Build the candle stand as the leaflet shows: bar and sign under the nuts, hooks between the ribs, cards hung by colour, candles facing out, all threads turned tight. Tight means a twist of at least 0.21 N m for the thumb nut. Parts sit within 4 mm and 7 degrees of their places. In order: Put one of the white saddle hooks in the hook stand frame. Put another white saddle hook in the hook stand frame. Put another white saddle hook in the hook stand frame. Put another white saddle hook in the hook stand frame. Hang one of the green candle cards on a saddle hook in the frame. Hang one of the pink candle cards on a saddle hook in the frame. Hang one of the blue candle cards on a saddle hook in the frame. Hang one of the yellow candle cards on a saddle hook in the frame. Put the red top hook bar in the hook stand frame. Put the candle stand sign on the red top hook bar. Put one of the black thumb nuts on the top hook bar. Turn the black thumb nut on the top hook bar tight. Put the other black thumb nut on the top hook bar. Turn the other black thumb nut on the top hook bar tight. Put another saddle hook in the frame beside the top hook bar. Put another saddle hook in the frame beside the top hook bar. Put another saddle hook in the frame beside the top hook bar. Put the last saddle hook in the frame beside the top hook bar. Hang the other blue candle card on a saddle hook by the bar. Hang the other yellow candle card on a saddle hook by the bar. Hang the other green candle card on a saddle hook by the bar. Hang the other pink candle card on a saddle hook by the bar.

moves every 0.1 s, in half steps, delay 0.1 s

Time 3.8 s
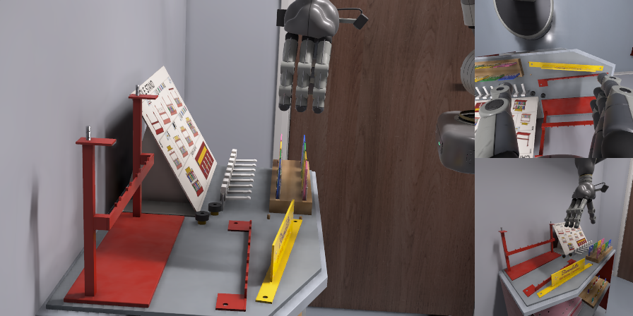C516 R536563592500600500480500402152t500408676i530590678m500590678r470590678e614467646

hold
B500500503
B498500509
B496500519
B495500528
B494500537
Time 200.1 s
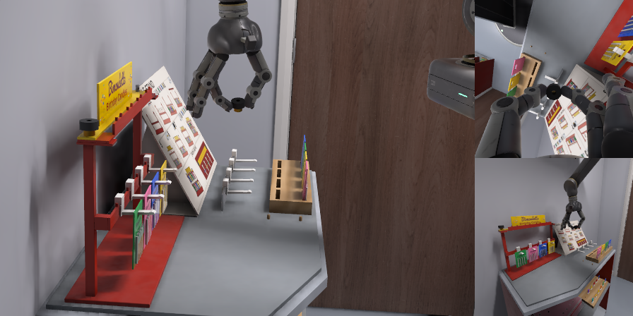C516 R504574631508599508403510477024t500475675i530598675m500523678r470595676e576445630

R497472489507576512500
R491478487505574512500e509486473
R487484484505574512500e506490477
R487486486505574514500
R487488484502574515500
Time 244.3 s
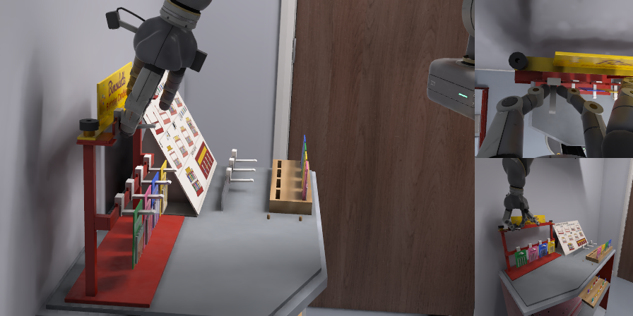C516 R461568539461592505506497600011t500481676i530621660m500515679r470626655e566448559

Rt500489500i500502499m500512500r500499501
Rt500493500
Ri500502498
Rr500499501
R502498500m500501499
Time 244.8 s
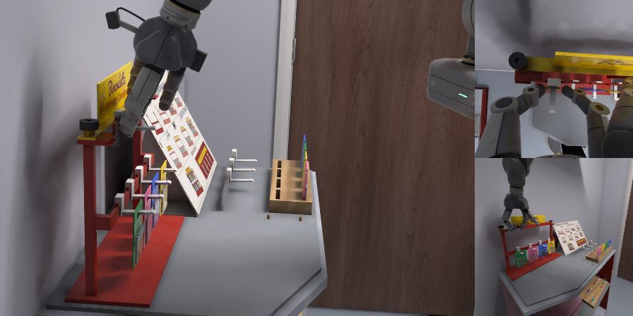C516 R461568539461592505506497600031t500472676i530623658m500526679r470626656e566448559

R502492500
R504484499
R513472499
R523464498
R538468497
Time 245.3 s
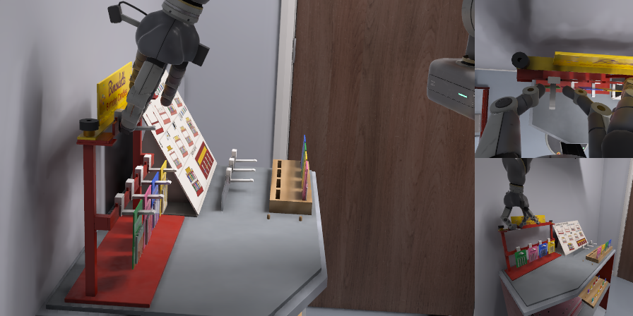C516 R462564538460592505506497600032t500472676i530624657m500527678r470625657e568446560

R550482498
R564490500
R573492506500502500500
R568500523
R557510545
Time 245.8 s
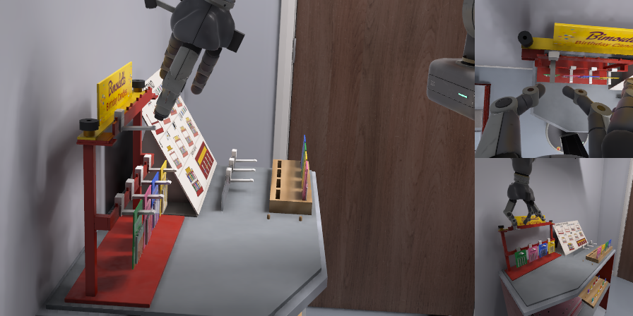C516 R477559538460592505507497600032t500472676i530624657m500527678r470625657e581438561

R537522565
R525530581500500500500
R524534595
R525536605
R525538607
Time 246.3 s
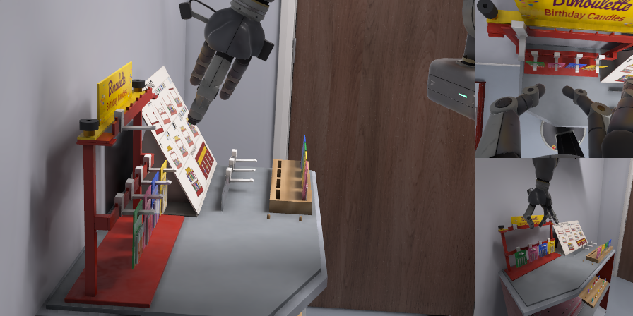C516 R488565557460591505507497600032t500472676i530624657m500527678r470625657e585433569

R525540607
R524538601500500500500
R523534597
R523532590
R520530585
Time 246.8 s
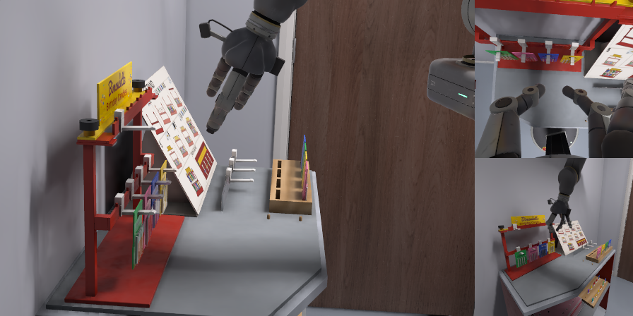C516 R494575586459591505506498600032t500472676i530624657m500527678r470625657e581433582

R520530583498500501500
R520530583
R521530588
R520530585
R520532585
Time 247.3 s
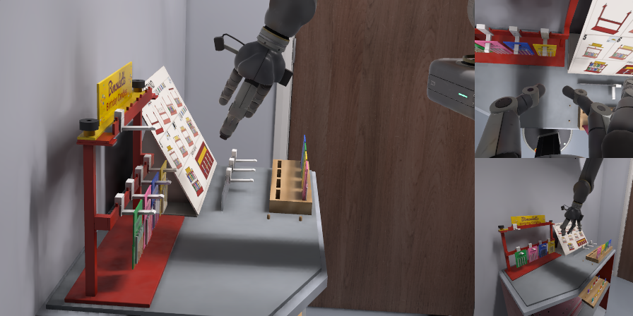C516 R500584609459591504506499600032t500472676i530624657m500527678r470625657e577435601

R521532590
R523534597
R524536603
R525538605
R525540605500500502500
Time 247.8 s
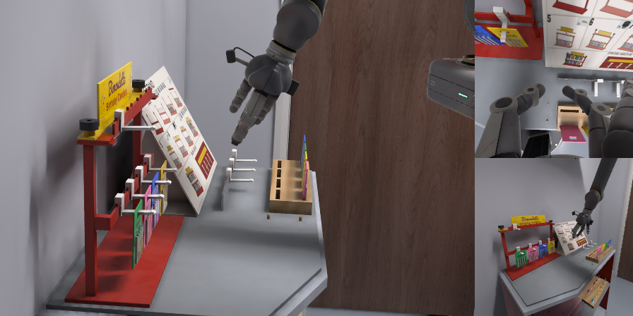C516 R506593635459591504506499600032t500472676i530624657m500527678r470625657e577442625

R520546602
R511552596
R503558585
R496562575
R490566565500502500500
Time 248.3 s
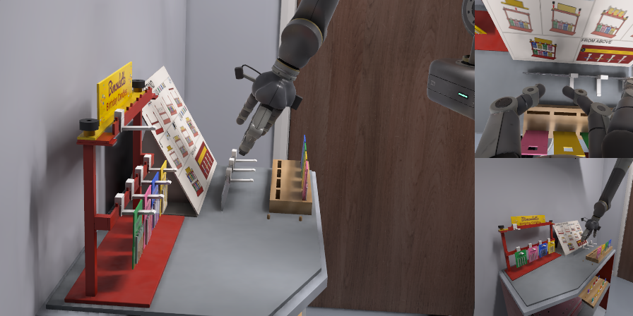C516 R510607662458591503506499600032t500472676i530624657m500527678r470625657e582456651

R484564556
R484552539
R487536526
R495518513
hold
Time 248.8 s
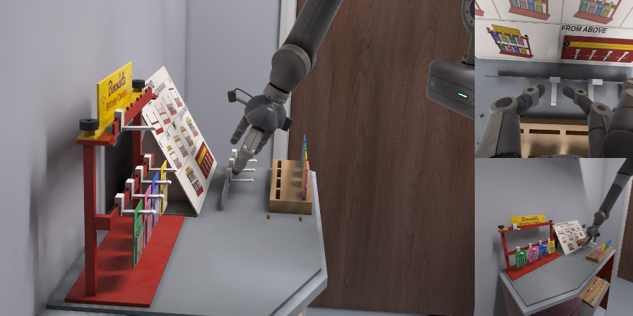C516 R506623676458591503506500600032t500472676i530624657m500527678r470625657e580472664

hold
hold
hold
R499516498500500502500
R497532497
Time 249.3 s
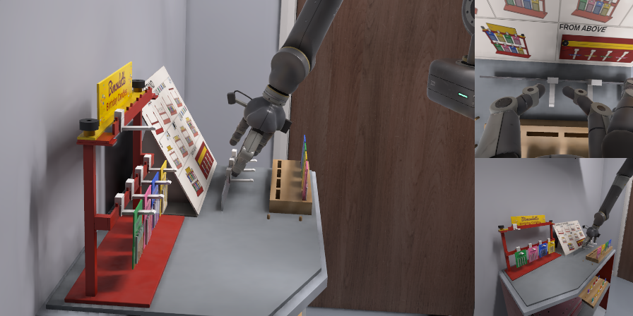C516 R506623676458591503507499600032t500472676i530624657m500527678r470625657e579473664

R497536497
R499530498
R500518500500500500500
hold
hold
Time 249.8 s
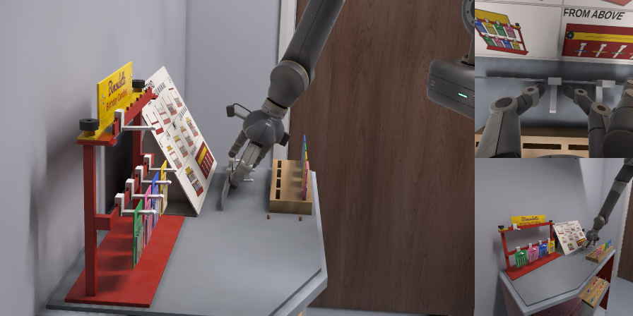C516 R505631676458590503506500600032t500472676i530624657m500527678r470625657e576479666

hold
Rt500512499i500502498m500495501r500501499
hold
Rm500495501
Rt500505500m500494501r500501499
Rm500493500
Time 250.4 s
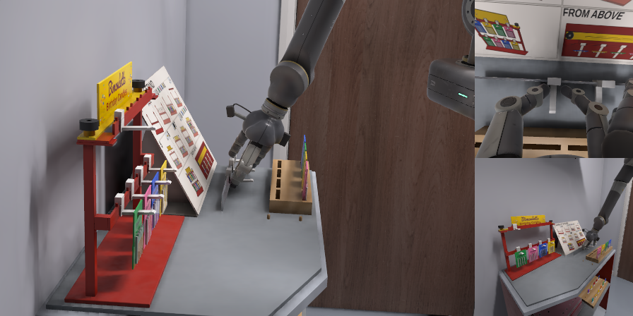C516 R505631676457590503506500600018t500481676i530626656m500523679r470626656e576479666

Rm500492499
Rm500493499
Rm500494499
Rm500492498
Rt500502500m500490497
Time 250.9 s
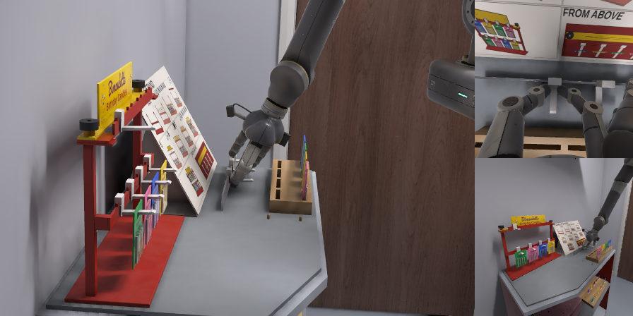C516 R505631676457590503506500600009t500483676i530626655m500515679r470626655e576479666

Rt500502499m500489496
Rt500504499
R500498498t500505498
R500486500t500507497m500492496
R500474500
R502468500
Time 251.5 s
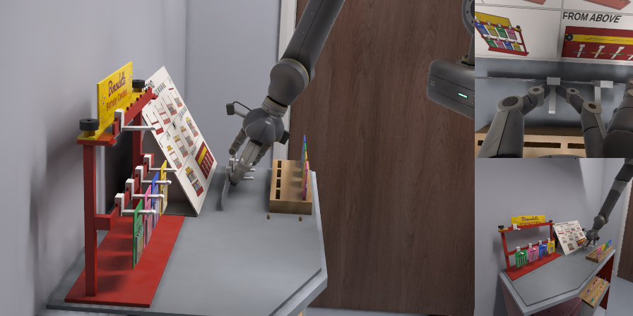C516 R505629676457590503507500600008t500482676i530626655m500513678r470626655e577478665

R502470500
R500482500
hold
hold
R500500500
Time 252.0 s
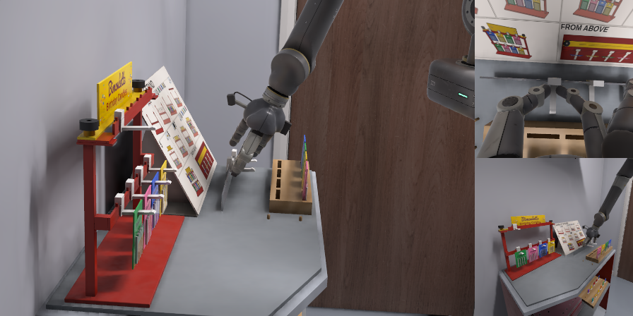C516 R505624676457590503506500600007t500483676i530626655m500513678r470626655e579473664

R500496498
R499482489
R495464478499500498500
R489440462
R485418445499500496500
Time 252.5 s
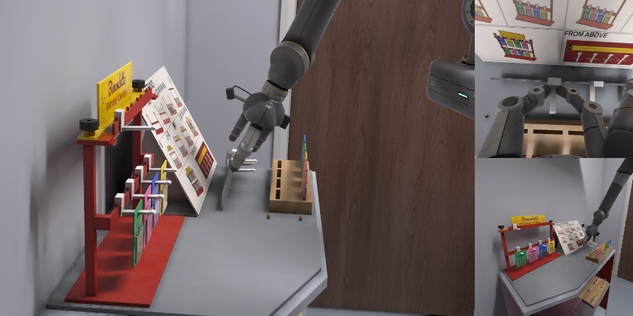C516 R505618672458591502507500600007t500483676i530626655m500513678r470626655e580470662

R483410430
R481414419501498496500e503430429
R479424410e499436423
R477434403e494444418
R477442395499500498500e492452416
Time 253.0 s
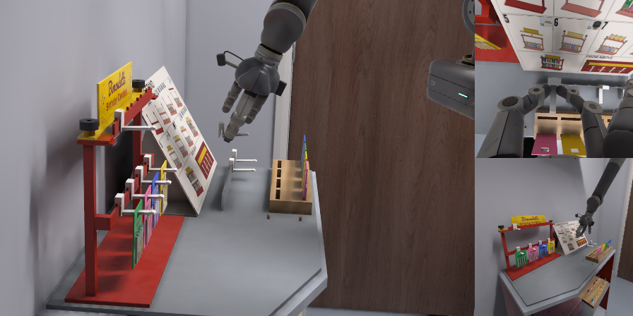C516 R500595651460592503506500600007t500483676i530626655m500513678r470626655e580450643

R478450391
R478454391
R476454391
R478454389
R478452389
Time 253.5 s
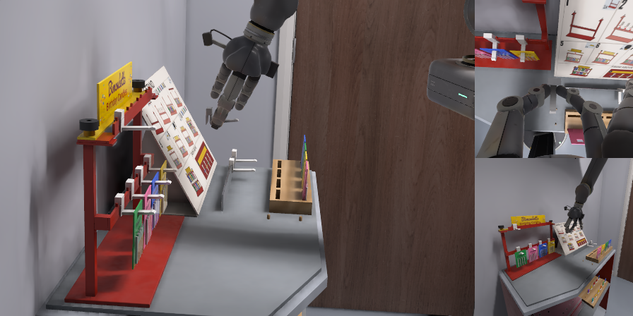C516 R494582621461592502506500600007t500483676i530626655m500513678r470626655e578438618

R478452391
R476454391
R476454391e512488445
R478454391e512490453
R475456395e504496458
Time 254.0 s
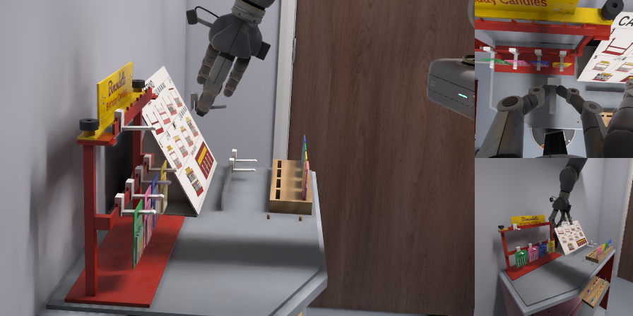C516 R488568590461592502506500600007t500483676i530626655m500513678r470626655e581433598

R468460399
R451468409
R437478422
R428490443
R428498459
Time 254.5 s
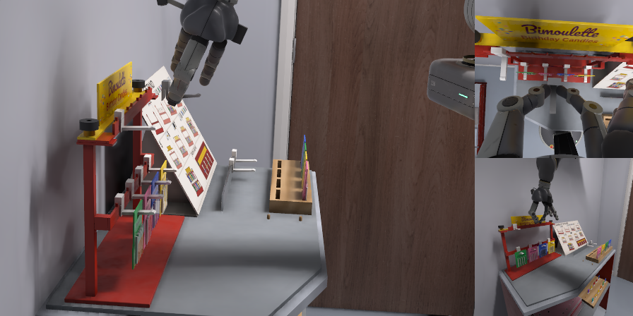C516 R477560567462592503506500600007t500483676i530626655m500513678r470626655e577435588

R442502475
R462502486
R479500495
R488498497
R494500499500500502500
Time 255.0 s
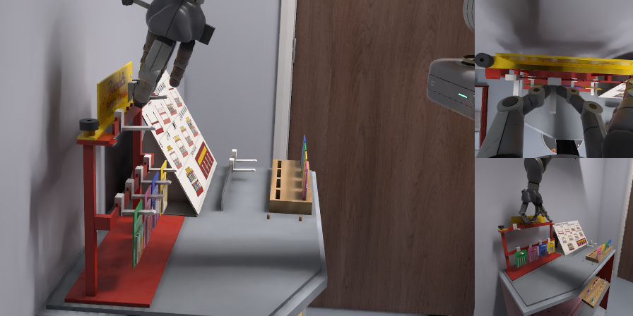C516 R463560560462592502506500600007t500483676i530626655m500513678r470626655e567441585

hold
R500500500
hold
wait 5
R498510500502500500500
R498518500506500500500
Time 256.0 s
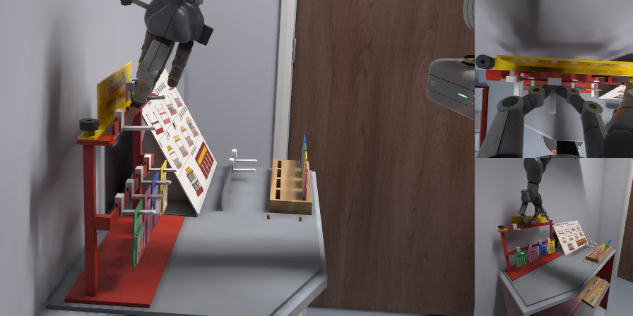C516 R462560560461592502506500600007t500483676i530626655m500513678r470626655e567441584

R499522498
R499522498
R502524500
R501524502
R500514500
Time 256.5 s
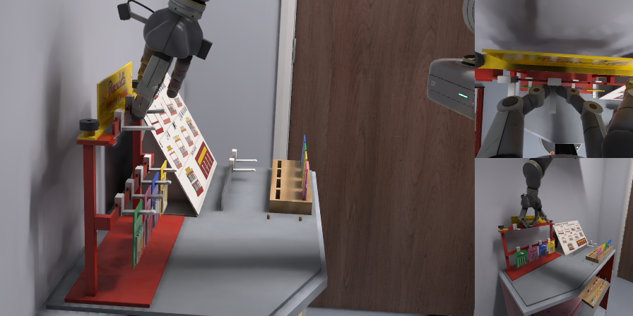C516 R462566560461592505506498600007t500483676i530626655m500513678r470626655e564444582

hold
hold
R500500500
Rt500501500m500499500
Rt500501500
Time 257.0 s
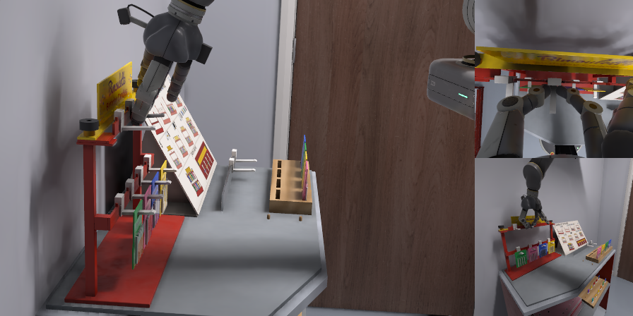C516 R462568559461592505506498600008t500483676i530626655m500513678r470626655e564444581

Rt500499500m500501500
Rt500498500m500501500
Rt500496499m500503499
Rt500495499m500504499
Rt500490500i500499501m500511500r500499501
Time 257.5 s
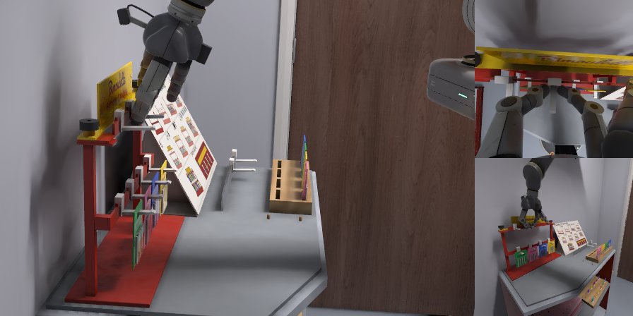C516 R462568559461592505506498600013t500480676i530626655m500516678r470626655e564444581

Rt500492500m500510500
Rm500507500
Ri500499501r500499501
hold
R502492500e502496509
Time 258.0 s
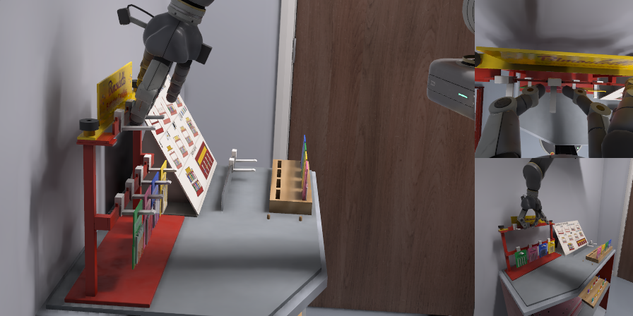C516 R462568559461592505506498600031t500472676i530625656m500526678r470625656e564444581

R506482501
R512470501
R523464498
R538472497
R552482499
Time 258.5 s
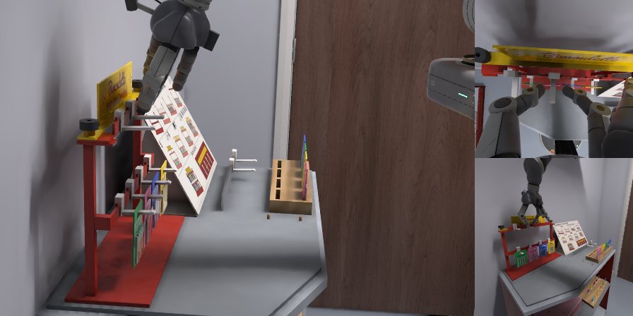C516 R465562559461592505506498600032t500471676i530625657m500526678r470625657e568441583

R566490500
R573492506
R566500523
R555512545
R539522567
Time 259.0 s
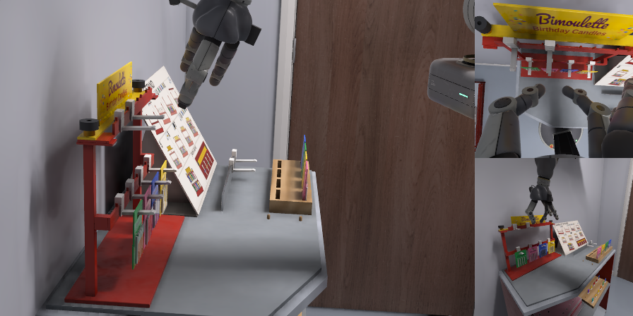C516 R484559563461592505506498600032t500471676i530625657m500526678r470625657e581433583

R527528583498502500500
R523536597
R523538605500500500500
R525538607e496504550
R527538608
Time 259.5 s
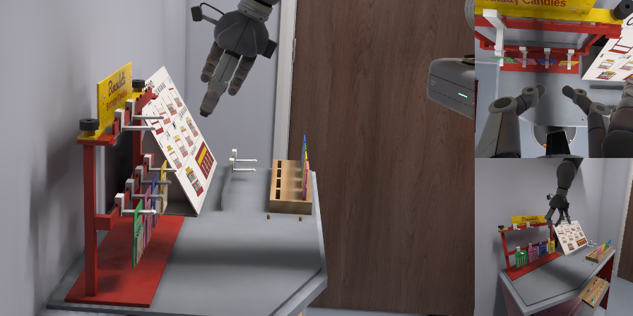C516 R491569588461592504507498600032t500471676i530625657m500526678r470625657e584431591

R526540610500500502500
R525540607
R524540609
R526538610
R526538610
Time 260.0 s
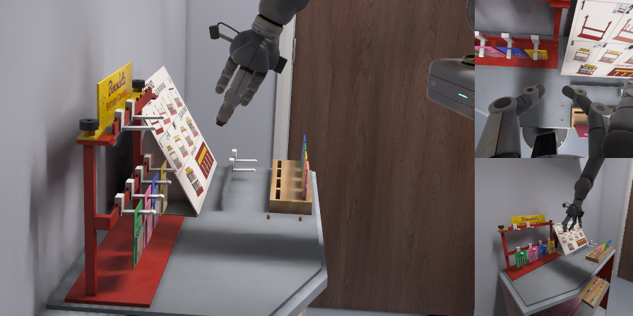C516 R498580618460591504506499600032t500471676i530625657m500526678r470625657e582434609

R527538608500500502500
R525538607
R524538609
R527540608
R527538608
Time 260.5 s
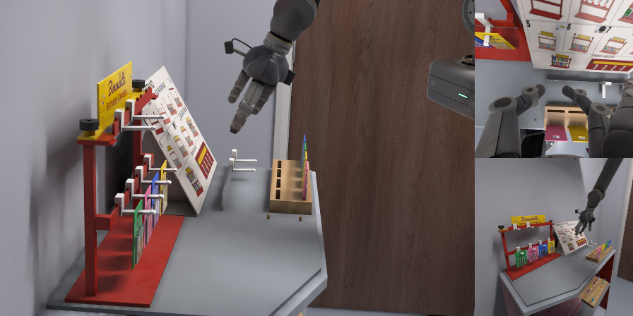C516 R504589645459591503506499600032t500471676i530625657m500526678r470625657e584442634

R527538608500500502500
R525540607
R520546602e544566587
R511552596e538572580
R501558585500502502500e522574567
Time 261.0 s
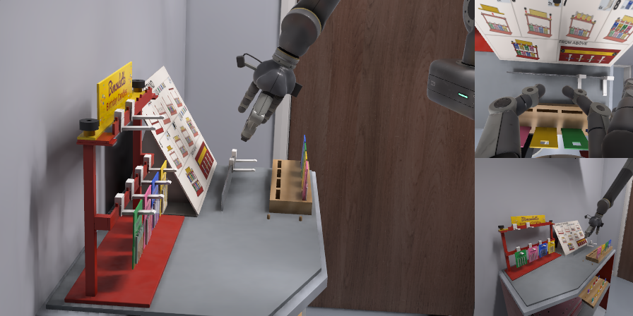C516 R511601675459591503506500600032t500471676i530625657m500526678r470625657e595458660

R494562575
R488566565
R484566556
R484554539
R487536526
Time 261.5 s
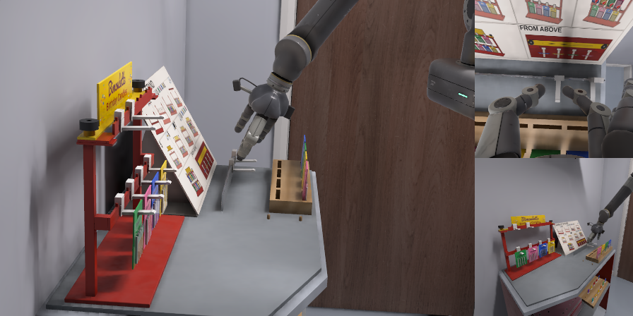C516 R508620696458591502506501600032t500471676i530625657m500526678r470625657e599480676

R493518511
hold
hold
hold
hold
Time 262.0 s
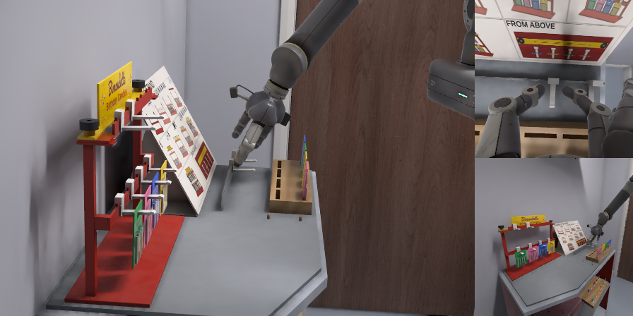C516 R507624698458591503506500600032t500471676i530625657m500526678r470625657e597485678

R500514500
R500528500
R498534500
R500530500
R502518499
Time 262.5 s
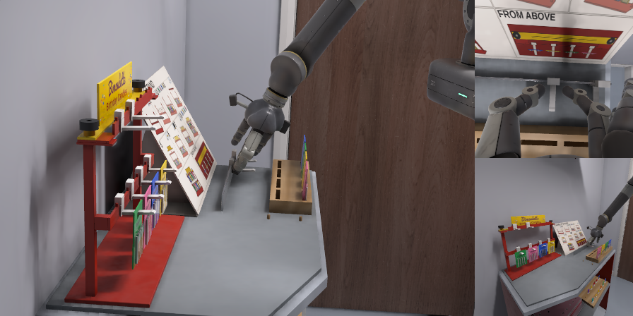C516 R507630698458591502506500600032t500471676i530625657m500526678r470625657e595489679

R500504500
hold
hold
Rt500510501i500501499m500495501r500501498
hold
Rt500510500m500495501
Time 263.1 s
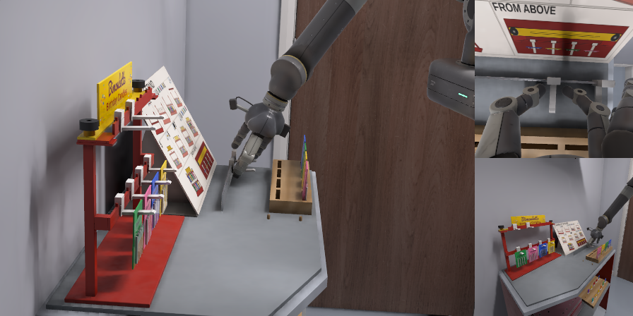C516 R507631698458591503506500600027t500475676i530625656m500525679r470625657e594490679

Rt500506500i500501499m500493500r500501499
Rm500492499r500499502
Rt500502500m500492499
Rr500500501
Rm500495499
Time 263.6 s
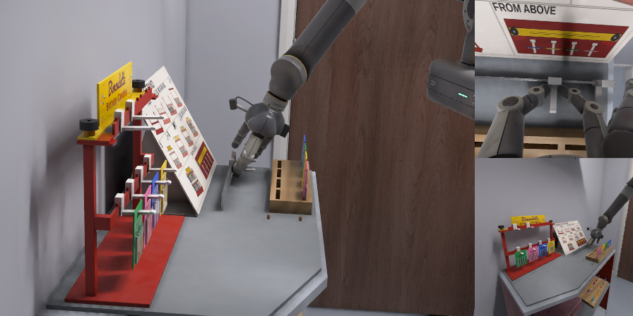C516 R507631698458591503506500600010t500482676i530626655m500516679r470625656e594490679

Rt500502499m500493498r500502498
Rt500503498m500491497r500504496
Rt500504498m500490497
Rt500506498
R500496500t500507498m500490496
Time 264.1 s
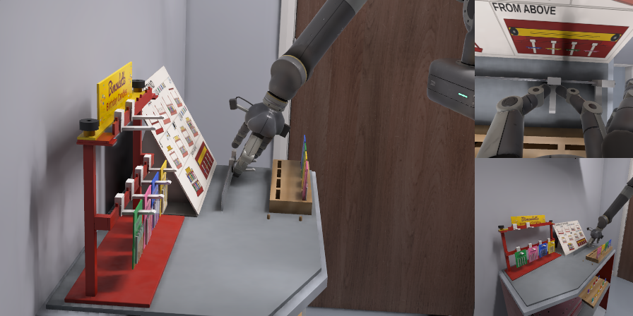C516 R507631698458591503506500600008t500482676i530626655m500513679r470626656e594490679

R500486500
R500474500
R500468500
R500470498
R500482498
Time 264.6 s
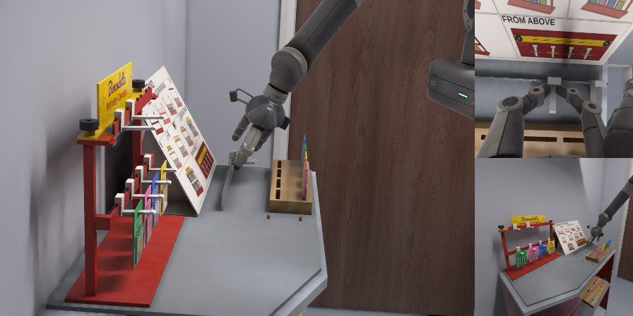C516 R507625698458591503507500600007t500482676i530626655m500513679r470626655e595487678

hold
hold
R498486493
R494468482500500498500
R490442465e494448474
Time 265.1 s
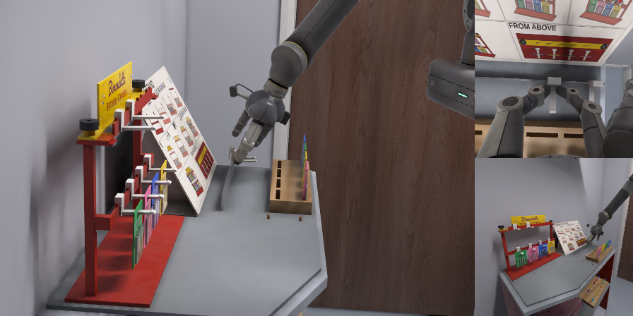C516 R507622697458591503507500600007t500482676i530626655m500513679r470626655e596484677

R488424450499500496500
R485416438
R483418428499498496500
R482426417
R479434410
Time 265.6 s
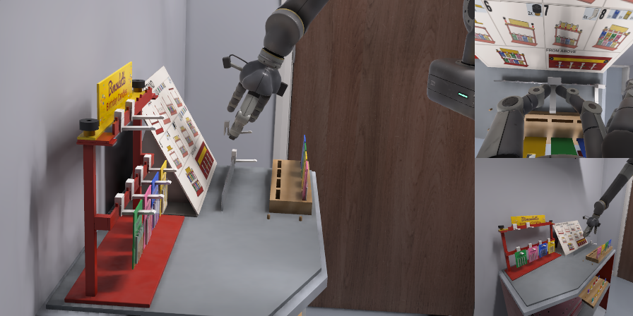C516 R503601681461592503506500600007t500482676i530626655m500513679r470626655e594465666

R479444404
R478452400e478448433
R478456398e480454431
R480458398e481456429
R480458398e483460428
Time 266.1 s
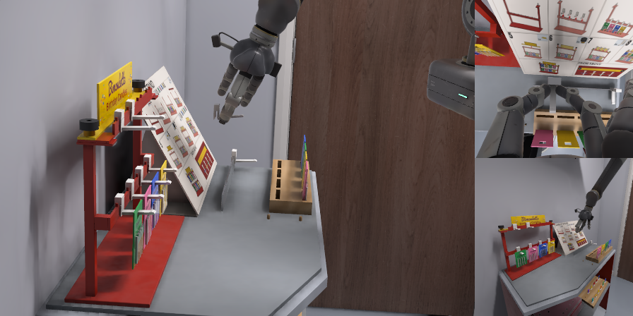C516 R497586654461592503506500600007t500482676i530626655m500513679r470627655e588448646

R478458398e487464429
R479458396e490468432
R478458398e494472435
R478458398e497476437
R478458398
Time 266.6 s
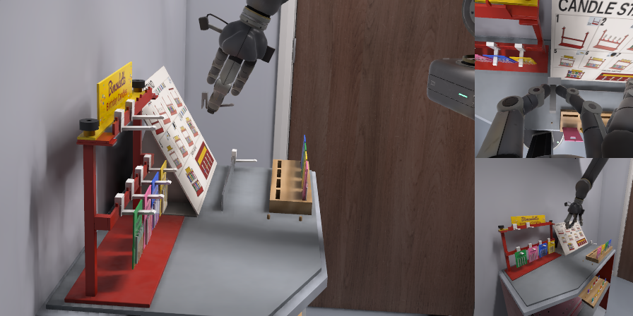C516 R491574625461592503506500600007t500482676i530626655m500513679r470627655e584438625

R480456398
R478458398
R471460402
R463466408
R450476421e470512480
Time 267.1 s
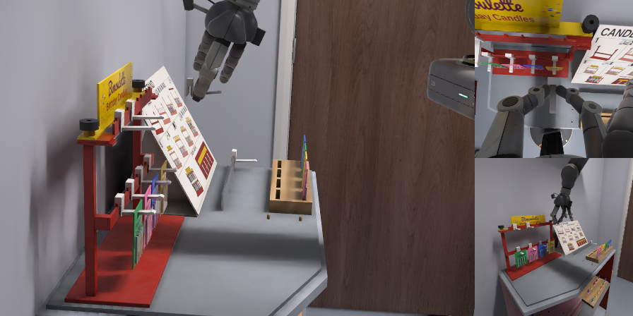C516 R484563597461592503506500600007t500482676i530626655m500513679r470627655e584433609

R438486435e455522491
R430494451
R431498462
R448502477500500500500
R468502490
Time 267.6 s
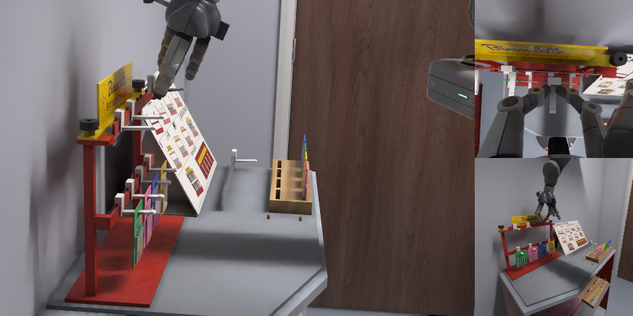C516 R467560582462592502506500600007t500482676i530626655m500513679r470627655e572439604

R483500496
R490500498
R494500499
R496500499
hold
